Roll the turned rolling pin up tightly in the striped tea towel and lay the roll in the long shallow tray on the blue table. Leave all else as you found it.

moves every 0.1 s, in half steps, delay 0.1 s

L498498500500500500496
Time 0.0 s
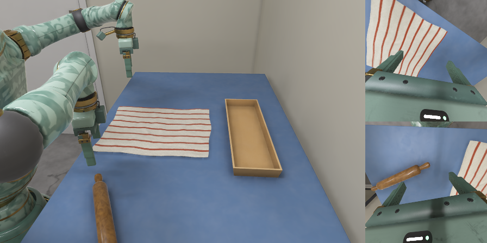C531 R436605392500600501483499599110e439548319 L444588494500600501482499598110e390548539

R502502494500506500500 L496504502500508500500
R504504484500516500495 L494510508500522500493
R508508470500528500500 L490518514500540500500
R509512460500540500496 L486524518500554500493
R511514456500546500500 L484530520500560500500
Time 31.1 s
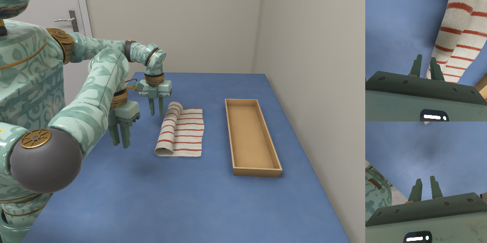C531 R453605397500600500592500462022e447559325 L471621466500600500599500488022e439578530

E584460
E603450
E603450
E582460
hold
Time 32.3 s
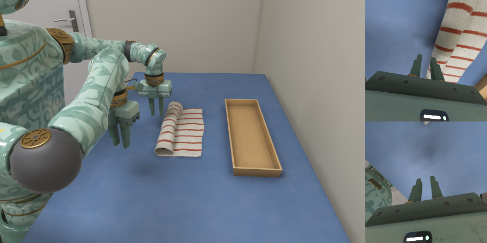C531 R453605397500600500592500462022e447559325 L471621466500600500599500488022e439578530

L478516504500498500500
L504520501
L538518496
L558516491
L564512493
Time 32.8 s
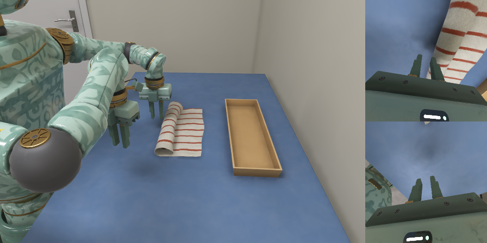C531 R453605397500600500592500462022e447559325 L474625466500600500599500489022e440581528

L571506493
L577508491
L584506490
L584504490
L584504490500500500497e532512445
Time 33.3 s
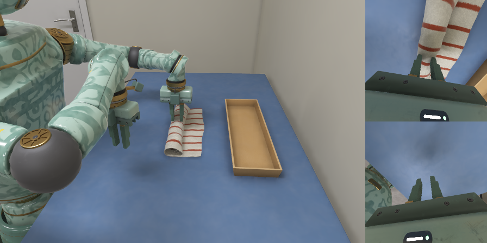C531 R453605397500600500592500462022e447559325 L492626464500600500599500489023e447582520

L577506491
L547490495501500498500
L507470498
L457466505
L423480509
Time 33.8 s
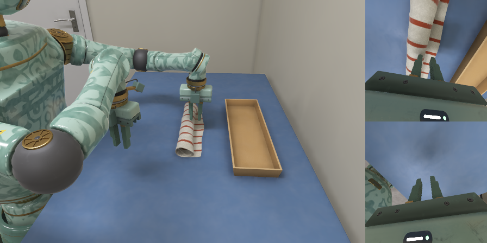C531 R454605396500600500592500462022e447559325 L506623463499600500599501489020e454581510

L406502511500500500503
L412516511
L463522504
L523520498
L557518491
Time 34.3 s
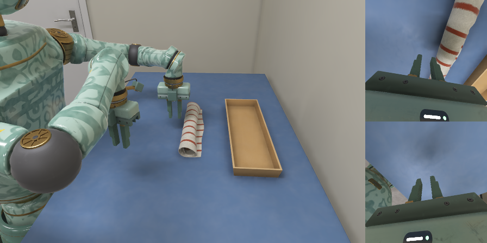C531 R453605397500600500592500462022e447559325 L488623465501600500599499489023e446580522

L563514491e523518456
L569506492
L577506492
L586508491
L586506491
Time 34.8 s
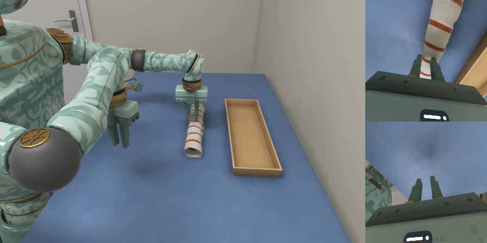C531 R453605397500600500592500462022e447559325 L505625463500600500599500489023e453583510

L584504490499500498497
L577508491
L545490494501500498500
L509470498501500498540
L476466504501500496540
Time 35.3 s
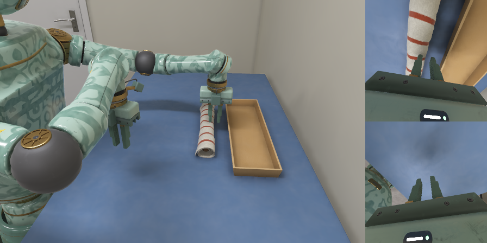C531 R454605396500600500592500462022e447559325 L525624460499600500599501489021e461578493

L459478505501500498536
L470492504
hold
hold
hold
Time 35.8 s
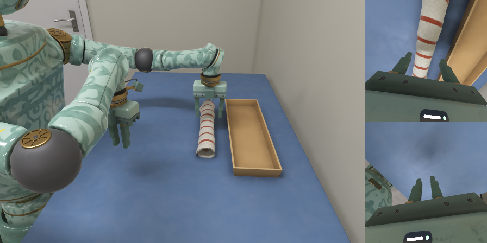C531 R453605397500600500592500462022e447559325 L519620461500600500599500489071e459578499

hold
hold
L498498499
hold
L498498501
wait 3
L496524499500498500500
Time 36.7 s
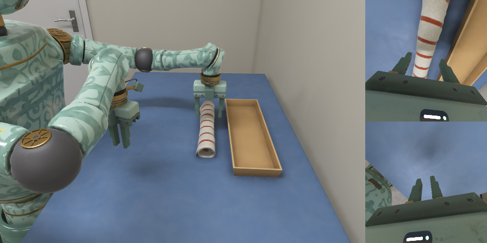C531 R453605397500600500592500462022e447559325 L519620461500600500599500489071e459578500

L496548501500496500500
L496558501
L498552499
L498534499
L500512500
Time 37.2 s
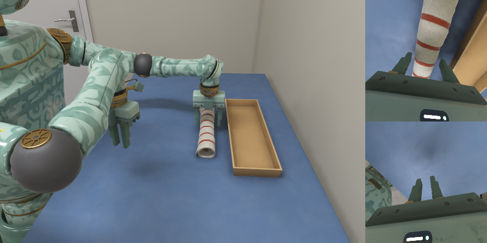C531 R453605397500600500592500462022e447559325 L518632461500600500600500491071e457585499

hold
L500498500500500500495
L498498499
hold
L498498501500500500495
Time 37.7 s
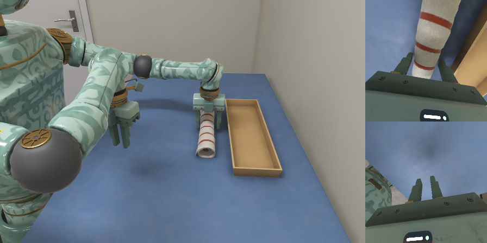C531 R453605397500600500592500462022e447559325 L518632461500600500600500491066e457585499

hold
L498498499500500500495
hold
L498498499501500498495
hold
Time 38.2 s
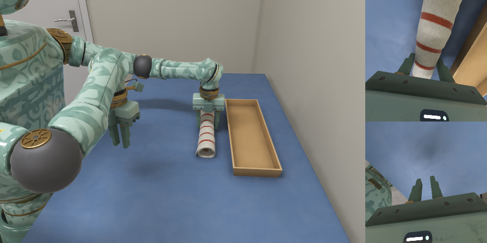C531 R453605397500600500592500462022e447559325 L518632461500600500600500491056e457585499

L500500500500500500495
hold
L500498500500500500495
hold
hold
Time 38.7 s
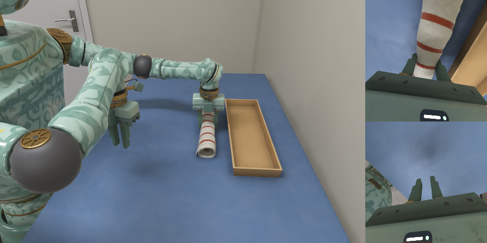C531 R453605397500600500592500462022e447559325 L518632461500600500600500491045e457585499

hold
L500500500500500500495
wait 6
L500466500499500496500
L504434499499500489500
L524426496499500483500
L546438490498500479500
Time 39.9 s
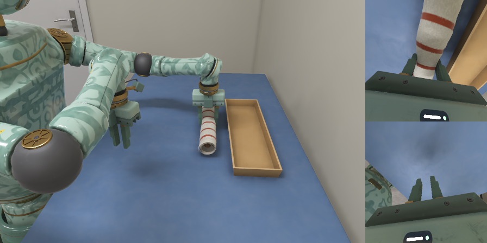C531 R453605397500600500592500462022e447559325 L519624461505600500599495491044e458581501

L573464485497498474500
L590488482498500470500
L597500479498500468500
L598500477497500468500
L593506480497500468500
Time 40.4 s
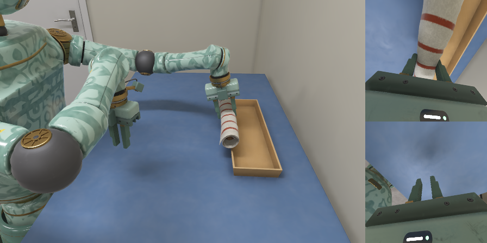C531 R453605397500600500592500462022e447559325 L538619457525597498596474491044e461579492

L583518484498500470500
L555540488500500479500
L524554494
L504550499
L499532502
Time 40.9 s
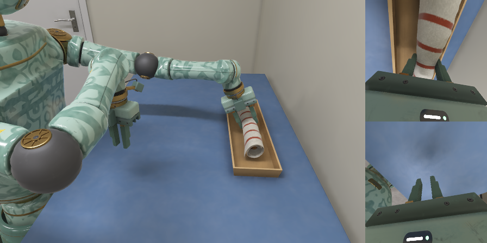C531 R453605396500600500592500462022e447559325 L555626454543590496590456492045e463578480

L498514499
hold
hold
hold
L500500500500500500510
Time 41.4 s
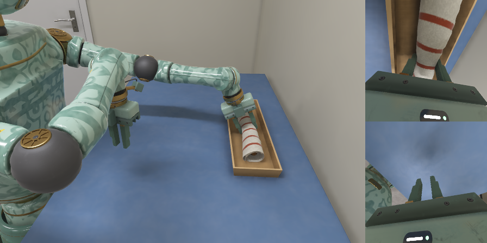C531 R453605397500600500592500462022e447559325 L555631454544590496589456492045e462579479

L502500499500500500514
L502498499
L500496500500500500506
L496484501
L489472503
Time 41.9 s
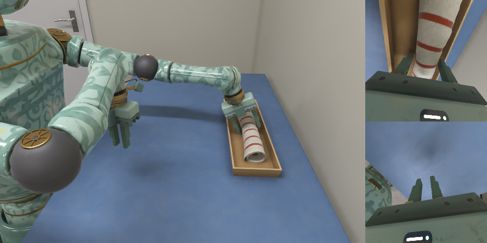C531 R453605396500600500592500462022e447559325 L556630454544590496590456491065e463579478

L476448504
L460430503
L442422507
L429422509
L420426511
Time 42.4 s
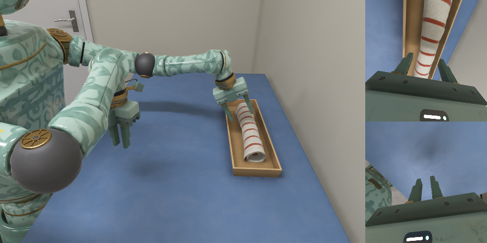C531 R453605397500600500592500462022e447559325 L546614455544589496589455492065e461580490

L420434511e485488562
L446458508
L479484502
hold
hold
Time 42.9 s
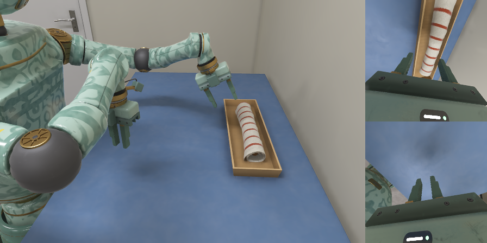C531 R453605397500600500592500462022e447559325 L533604456544590496589456492065e457579503

hold
hold
hold
hold
hold
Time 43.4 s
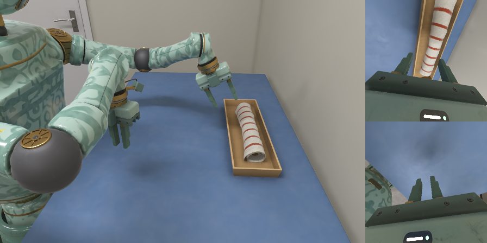C531 R453605397500600500592500462022e447559325 L533604456544590496589456492065e457579503

hold
hold
hold
hold
hold
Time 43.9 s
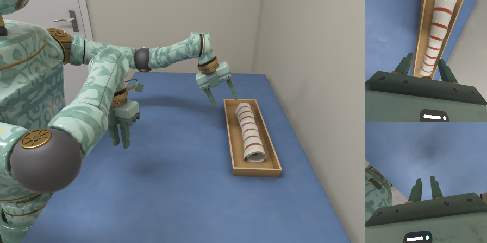C531 R453605397500600500592500462022e447559325 L533604456544590496589456492065e457579503

done
